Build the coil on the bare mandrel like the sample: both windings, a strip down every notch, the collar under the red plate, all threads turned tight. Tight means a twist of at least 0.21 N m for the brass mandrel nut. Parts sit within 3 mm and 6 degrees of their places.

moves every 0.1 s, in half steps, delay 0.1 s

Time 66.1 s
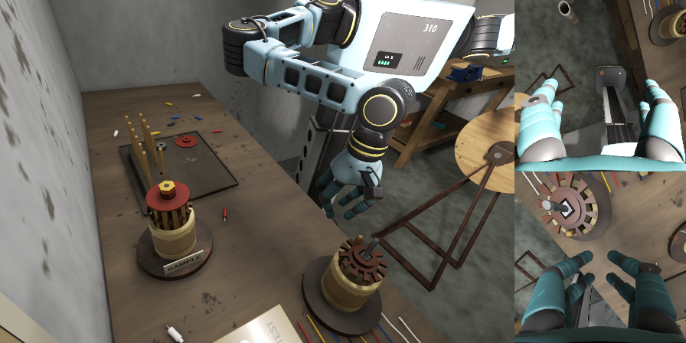C539 R551591338499600499400499502019t519483631i519518631m481517631r481484631e498535393 L649534361500600500400500492112t519566631i519434631m481434631r481566631e709497407

R375498572501538498500
R374500573500538500500
R374500573501536498500
R374500573503536500500
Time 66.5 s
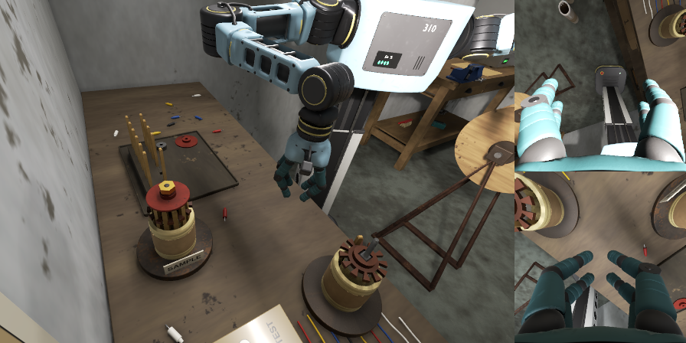C539 R531591349500600499403500524019t519483631i519518631m481517631r481483631e484531411 L649534361500600500400500492112t519566631i519434631m481434631r481566631e709497407

R375500572503534500500
R375500572502534501500
R375500572500534500500
R376498573500534500500e493468603
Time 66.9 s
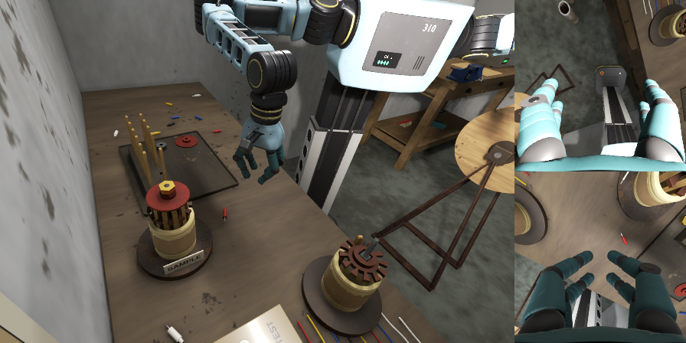C539 R510591361501600500410501543019t519483631i519518631m481517631r481483631e478525430 L649534361500600500400500492112t519566631i519434631m481434631r481566631e709497407

R376498573502534501500
R378498571502534501500
R376500570502534501500
R376500573502536501500
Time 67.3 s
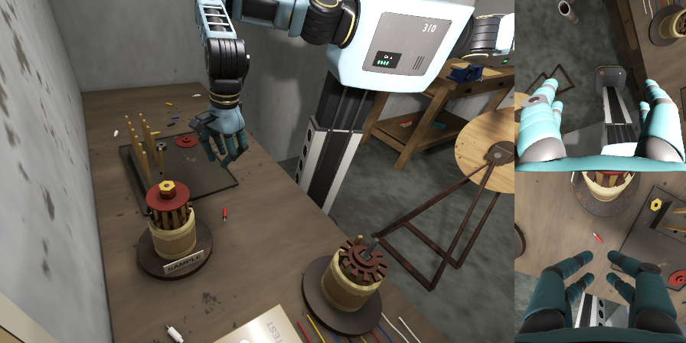C539 R489591372501600500420501559019t519483631i519518631m481517631r481483631e478520446 L649534361500600500400500492112t519566631i519434631m481434631r481566631e709497406

R376500573500538503500
R379502570500540503500e510492546
R386504568500542503500
R398510560500534500500
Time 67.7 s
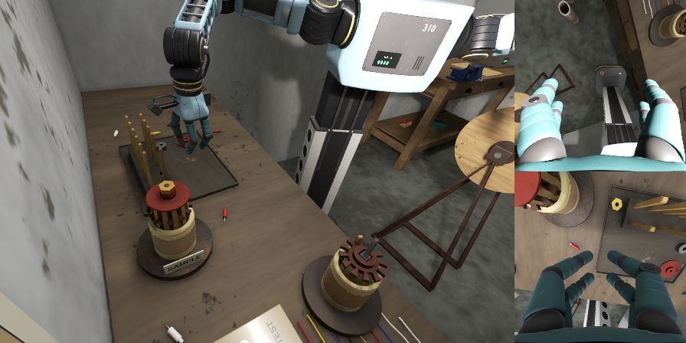C539 R469592383501600500434500575019t519483631i519518631m481517631r481483631e480516457 L649534361500600500400500492112t519566631i519434631m481434631r481566631e709497406

R412520553
R439528537
R466534521500502503500
R487528510
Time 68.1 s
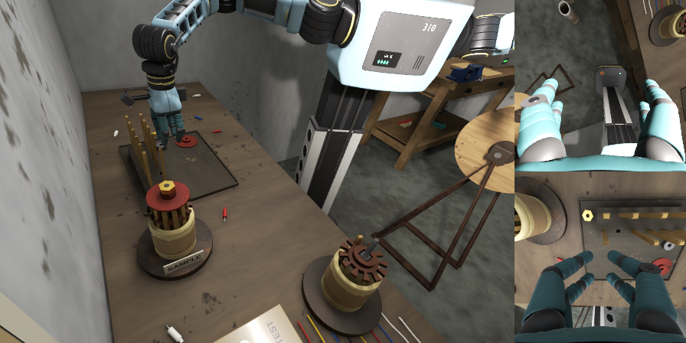C539 R453595392501600500446501584019t519483631i519518631m481517631r481483631e480517460 L649534361500600500400500492112t519566631i519434631m481434631r481566631e709497406

R499518504
hold
hold
hold
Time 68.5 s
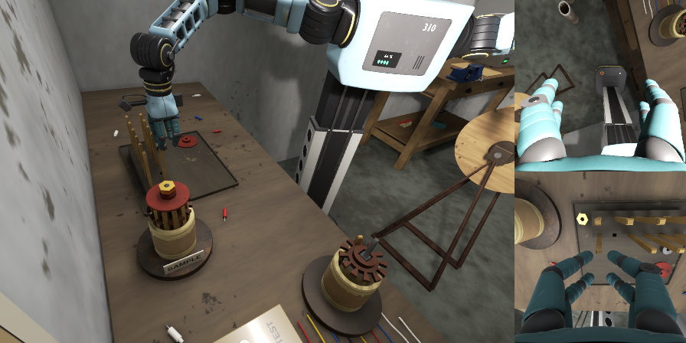C539 R451599393500600500446500584019t519483631i519518631m481517631r481483631e480517459 L649534361500600500400500492112t519566631i519434631m481434631r481566631e709497406

R502498501
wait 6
R503498503
hold
hold
R504508501500504500500
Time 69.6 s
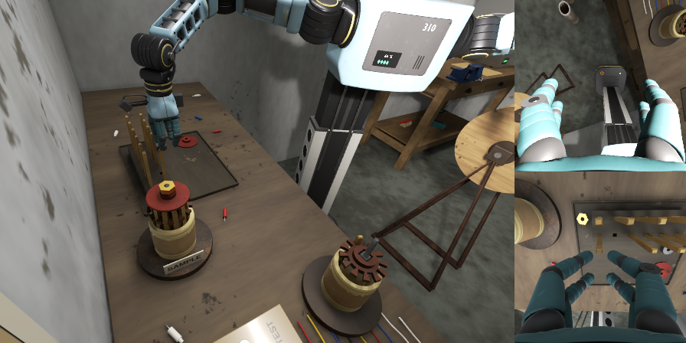C539 R452599393500600500446500584019t519483631i519518631m481517631r481483631e480517459 L649534361500600500400500492112t519566631i519434631m481434631r481566631e709497406

R504520498500506500500
R504528498
R503528500
R503520500
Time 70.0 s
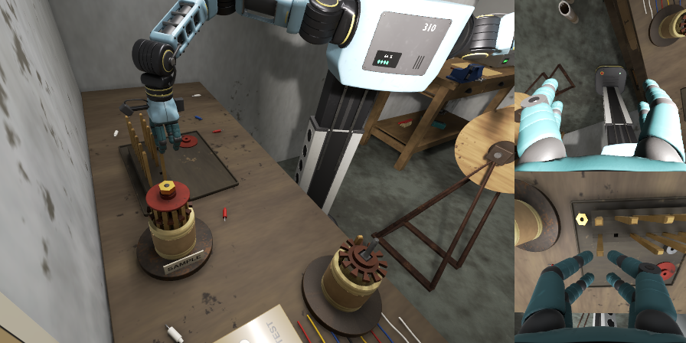C539 R452602392500600500448500585019t519483631i519518631m481517631r481483631e480517458 L649534361500600500400500492112t519566631i519434631m481434631r481566631e709497406

R503510503
hold
hold
hold
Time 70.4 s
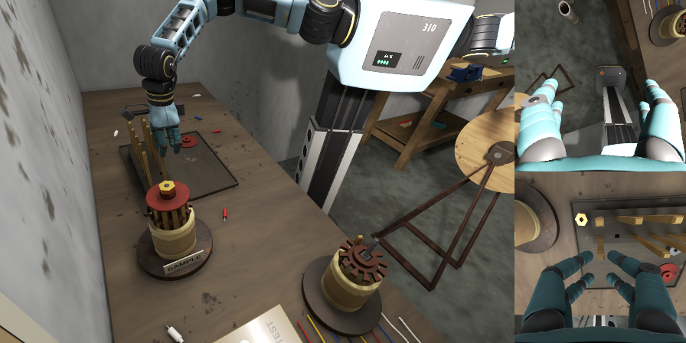C539 R452604392500600500448500585019t519483631i519518631m481517631r481483631e479518457 L649534361500600500400500492112t519566631i519434631m481434631r481566631e709497406

Rt500505500i500494500m500496500r500504500
hold
Rt500505500i500494500m500496500r500504500
Rt500505500i500494499m500496500r500504500
Rt500505500i500494499m500496500r500504500
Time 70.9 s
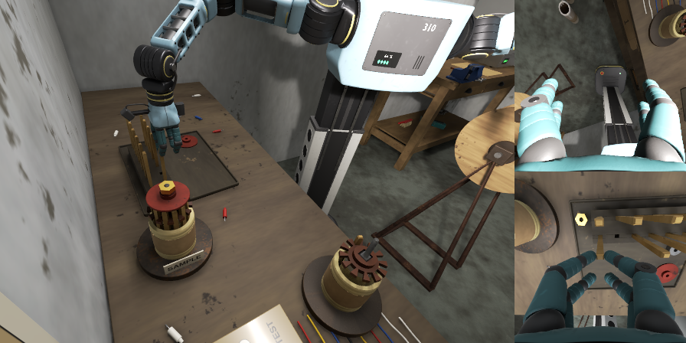C539 R452604392500600500448500585009t519487631i519513631m481513631r481486631e479517457 L649534361500600500400500492112t519566631i519434631m481434631r481566631e709497406

Rt500499500i500499499m500496500r500504500
Rm500496500r500504500
Ri500499499m500496500r500504500
R502498501m500496500r500504500
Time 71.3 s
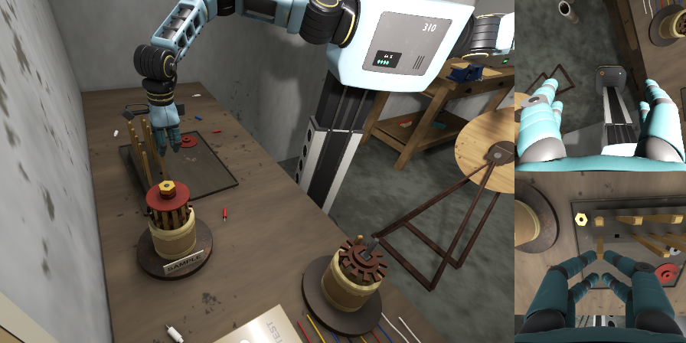C539 R452604392500600500448500585008t519487631i519512631m481509631r481491631e479517457 L649534361500600500400500492112t519566631i519434631m481434631r481566631e709497406

Rt500503499i500496499m500497499r500503499
Rt500509497i500488495m500490495r500510495
Rt500514494i500480490m500482490r500518490
R502486501t500514493i500478488m500480488r500520488
R502464501t500514494
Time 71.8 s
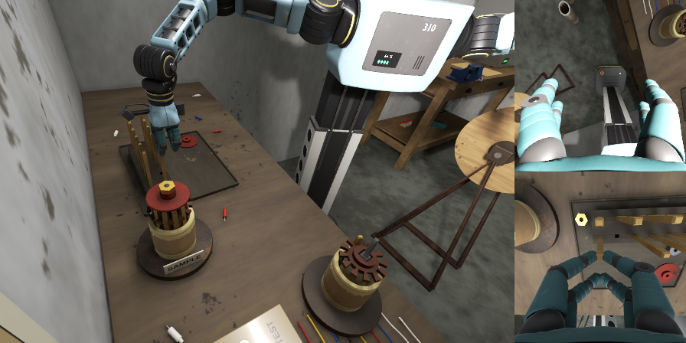C539 R452604392500600500448500585004t519490630i519510631m481505630r481494630e479518457 L649534361500600500400500492112t519566631i519434631m481434631r481566631e709497406

R503440503e506498521
R503422503i500478489
R521416494
R552422476
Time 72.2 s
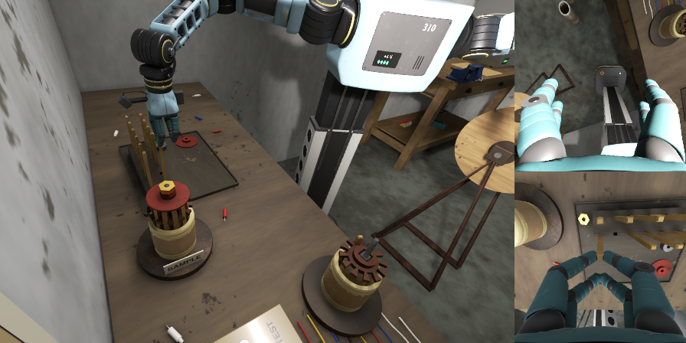C539 R452595392500600500448500585004t519490631i519510631m481505630r481495630e480517459 L649534361500600500400500492112t519566631i519434631m481434631r481566631e709497406

R585434457
R606444444
R619454439500498500500
R624458436
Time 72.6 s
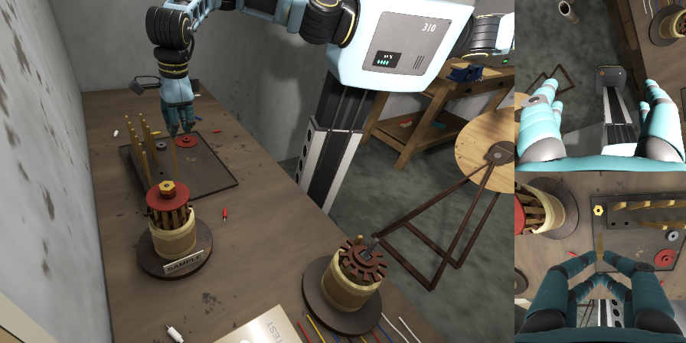C539 R465584385500600500448500585004t519490631i519510631m481505630r481495630e480515460 L649534361500600500400500492112t519566631i519434631m481434631r481566631e709497406

R627462435e486518446
R629462437e485524437
R627462435500498497500
R627462435
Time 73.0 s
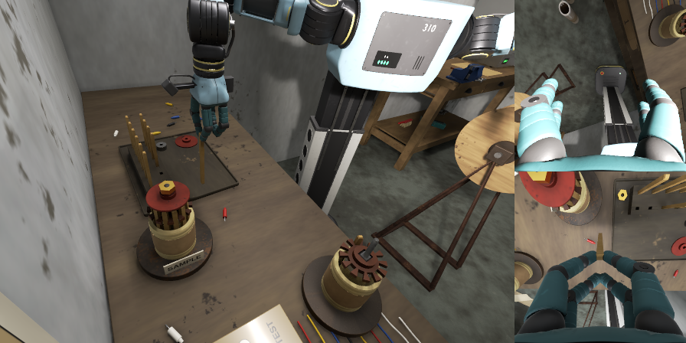C539 R485578374499600500447500585004t519490631i519510631m481505630r481495630e478517452 L649534361500600500400500492112t519566631i519434631m481434631r481566631e709497406

R627464435
R627464435498498499500
R627464435
R626464437
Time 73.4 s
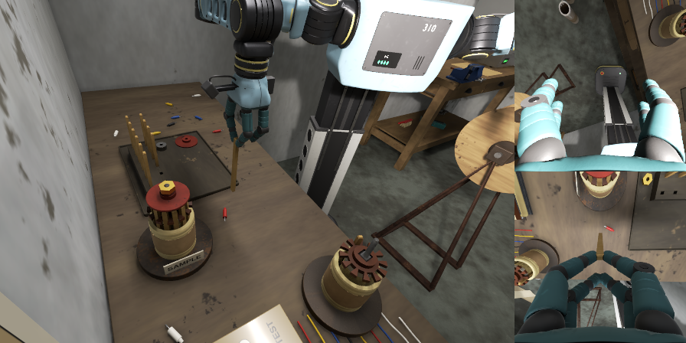C539 R506572363500600500446500584004t519490631i519510631m481505630r481495630e477522437 L649534361500600500400500492112t519566631i519434631m481434631r481566631e709497406

R627464438500498500500
R626462437
R627462435e557516370
R627464435
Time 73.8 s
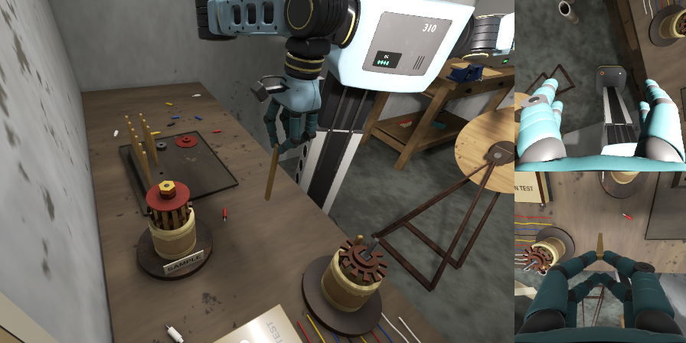C539 R526566352500600500445500584004t519490631i519510631m481505630r481495630e482527416 L649534361500600500400500492112t519566631i519434631m481434631r481566631e709497406

R629464437498498499500
R627464438e588490389
R627464438e591468401 Le500496500
R626466437498498499500e597456412
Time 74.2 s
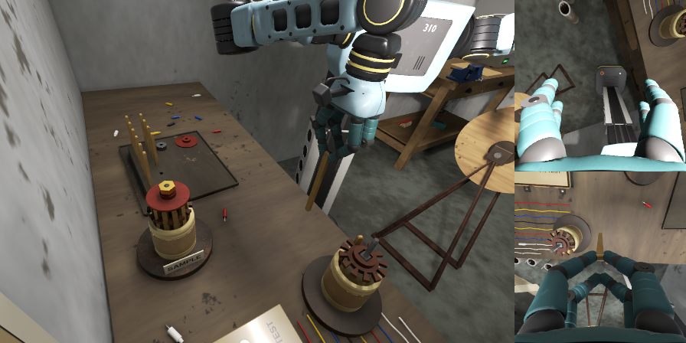C539 R547560341500600501445499583004t519490631i519510631m481505630r481495630e494528396 L649534361500600500400500492112t519566631i519434631m481434631r481566631e709497407

R627470435e607452418
R627474435497498500500e617454426
R613494442e608464442
R589524455
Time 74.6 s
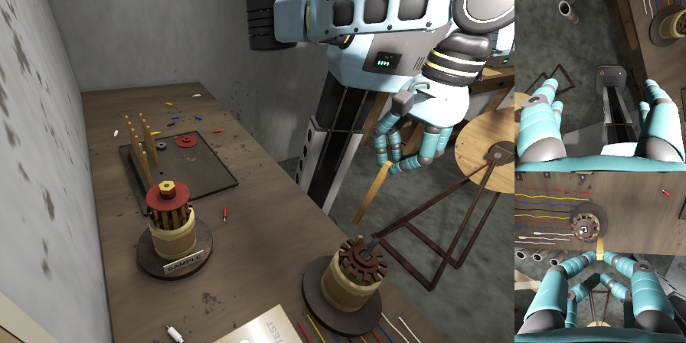C539 R568556331499600501444499583004t519490631i519510631m481505630r481495630e511521382 L649535361500600500400500492112t519566631i519434631m481434631r481566631e709497407

R557548470
R529554485
R507544495
R499526502
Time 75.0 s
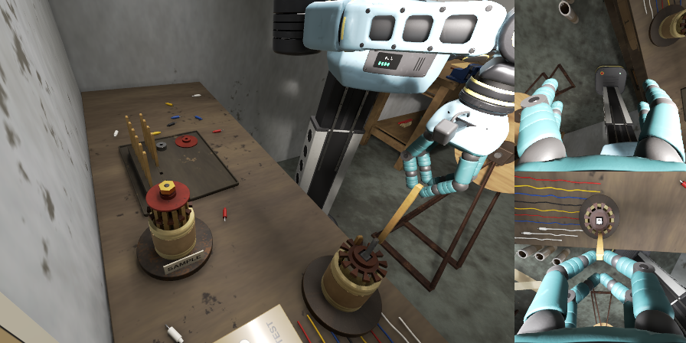C539 R578563325499600500444499583004t519490631i519510631m481505630r481495630e522520377 L650534361500600500400500492112t519566631i519434631m481434631r481566631e709497407

R497512503
hold
hold
hold
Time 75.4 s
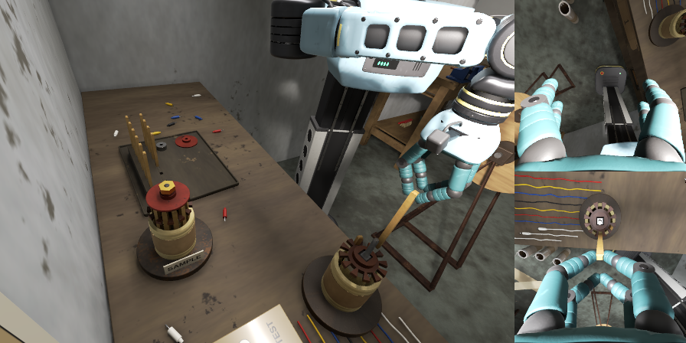C539 R578565325500600500444500583004t519490631i519510631m481505630r481495630e522521377 L649534361500600500400500492112t519566631i519434631m481434631r481566631e709497407

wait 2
R497500503
R496500502
hold
R497498503
hold
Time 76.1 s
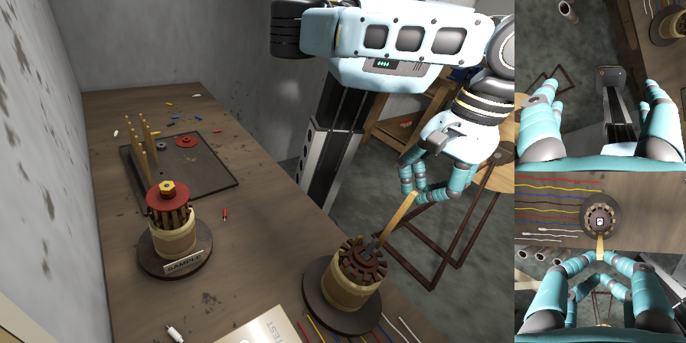C539 R577565325500600500444500583004t519490631i519510631m481505630r481495630e521521377 L649534361500600500400500492112t519566631i519434631m481434631r481566631e709497407

hold
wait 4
R500508503500498500500
R500518503
R500530503
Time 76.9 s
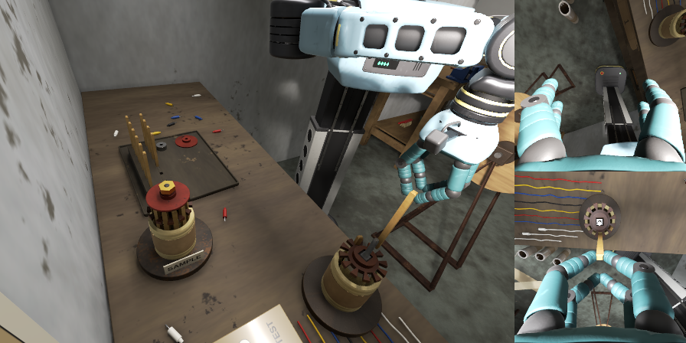C539 R577565325500600500444500583004t519490631i519510631m481505630r481495630e521521377 L649534361500600500400500492112t519566631i519434631m481434631r481566631e709497407

R499538502
R499548502
R500556503
R500564503
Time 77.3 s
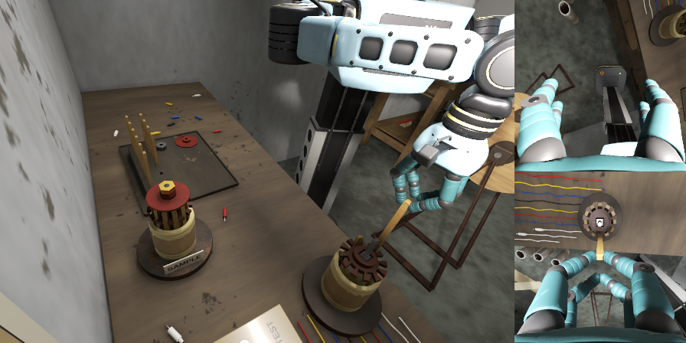C539 R577571325500600500443500582004t519490631i519510631m481505630r481495630e521524377 L649534361500600500400500492112t519566631i519434631m481434631r481566631e709497407

R500574503
R500588503
R500598503
R500594503
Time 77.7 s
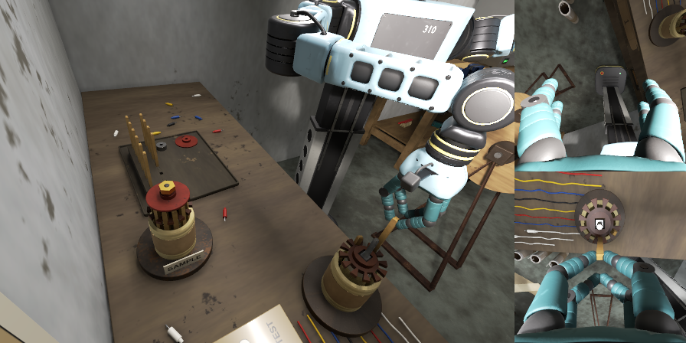C539 R577583325500600500443500582004t519490631i519510631m481505630r481495630e521529377 L649534361500600500400500492112t519566631i519434631m481434631r481566631e709497407

R497580503
R497562503
R499546504
R500530503
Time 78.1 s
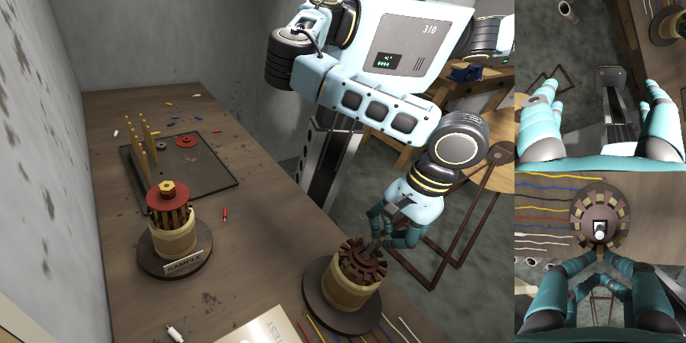C539 R577597325500600500443500582004t519490631i519510631m481505630r481495630e521535378 L649534361500600500400500492112t519566631i519434631m481434631r481566631e709497407

R500514503
hold
hold
Rt500510495i500483491m500485492r500515492
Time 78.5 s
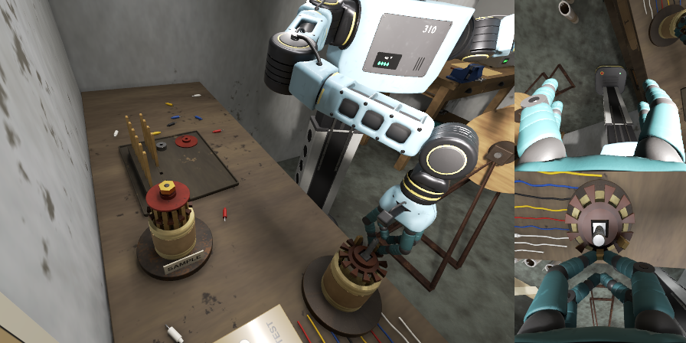C539 R577601325500600500443500582004t519490631i519510631m481505630r481495630e522536378 L649534361500600500400500492112t519566631i519434631m481434631r481566631e709497407

Rt500503499i500494498m500495498r500505498
Rt500499500i500501500m500501500r500499500
R499494502t500497500i500503500m500503500r500497500
R500476503t500495500i500505500m500505500r500495500
R495456506t500494500i500506500m500508500r500492500
R470448522t500497500i500504500m500508500r500492500
R441450541m500506501r500494501
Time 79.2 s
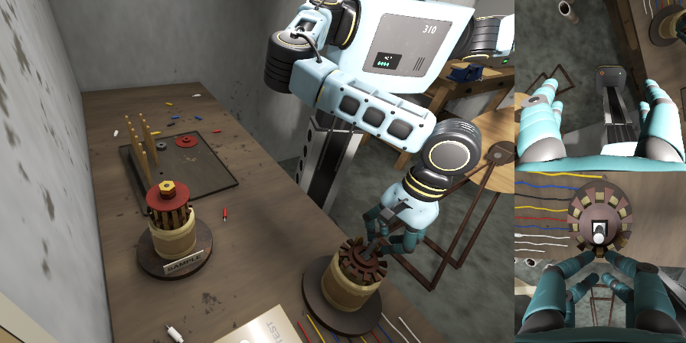C539 R577598325500600500443500582015t519484631i519515631m481511630r481489630e521535378 L649535361500600500400500492112t519566631i519434631m481434631r481566631e709497407

R410464562
R391478575
R380488581m500501500
R377494584
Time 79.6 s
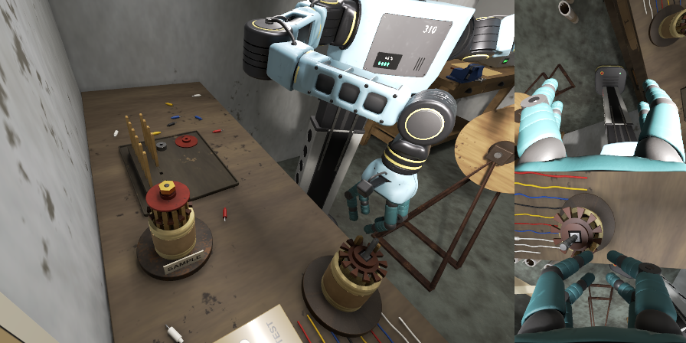C539 R565592333500600499443501582018t519483631i519517631m481516631r481484631e507532385 L650534361500600500400500492112t519566631i519434631m481434631r481566631e709497407

R377498584
R377500584502502501500
R377500581
R374500579
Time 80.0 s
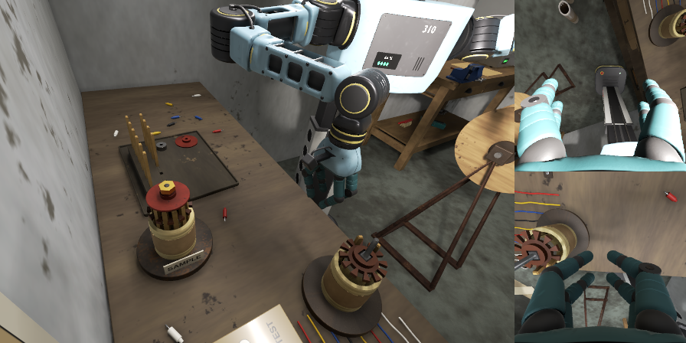C539 R545591346500600499443501582018t519483631i519517631m481517631r481483631e490531401 L649534361500600500400500492112t519566631i519434631m481434631r481566631e709497407

R371500576
R371500573
R369500572
R367500568
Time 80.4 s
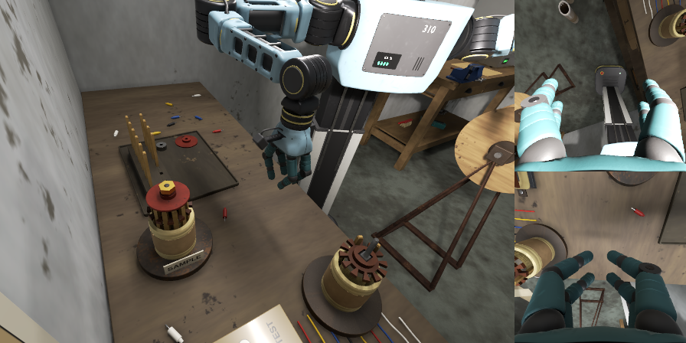C539 R524591358500600499444501583018t519483631i519517631m481517631r481483631e480528421 L649534361500600500400500492112t519566631i519434631m481434631r481566631e709497407

R366500564502502501500
R367500559
R365500555
R364500554e504488575
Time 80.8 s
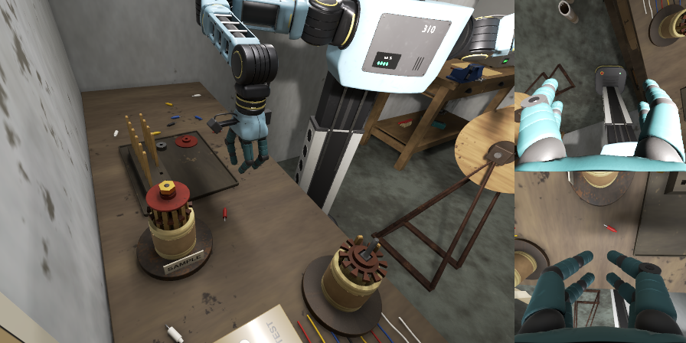C539 R502591368500600499444501583018t519483631i519517631m481517631r481483631e477524440 L649534361500600500400500492112t519566631i519434631m481434631r481566631e709497407

R362498550
R362498547
R361500544
R361500544
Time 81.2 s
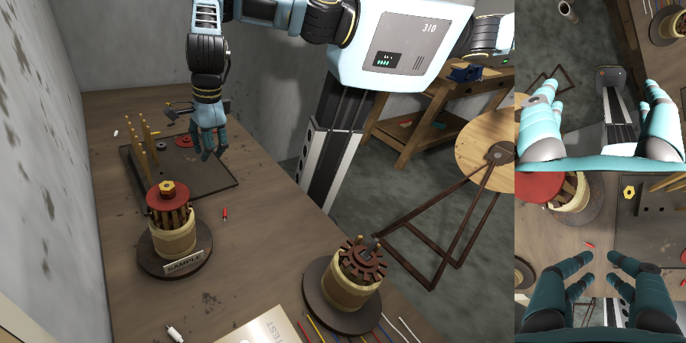C539 R479592376501600500444501583018t519483631i519517631m481517631r481483631e478522452 L649534361500600500400500492112t519566631i519434631m481434631r481566631e709497407

R361502544502502501500
R366504543e500506503
R377512539
R398522533
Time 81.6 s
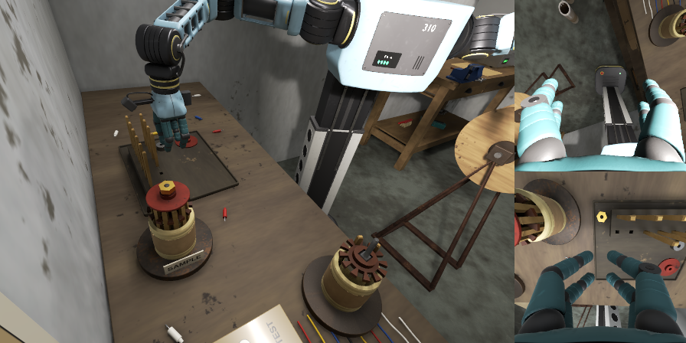C539 R456592383501600500445501583018t519483631i519517631m481517631r481483631e479521454 L649534361500600500400500492112t519566631i519434631m481434631r481566631e709497407

R434532522
R467536511
R492526503
R500514500
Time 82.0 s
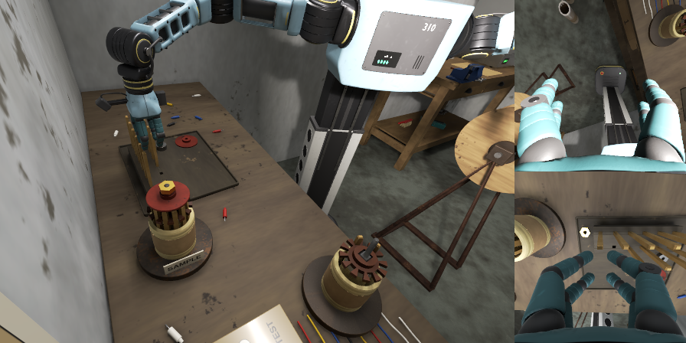C539 R443597387501600500445500584018t519483631i519517631m481517631r481483631e478522452 L649534361500600500400500492112t519566631i519434631m481434631r481566631e709497407

hold
hold
hold
hold
hold
